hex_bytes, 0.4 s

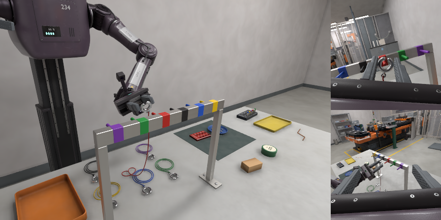R -396 -12 460, 98 17 -5, -5 4 -100, 110. L -55 177 504, 44 -23 -87, -81 33 -49, 33. Camera 492, 1 36 93, 100 -3 0

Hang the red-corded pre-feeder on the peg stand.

8008008008008008000007707FF8CC800800800FEE
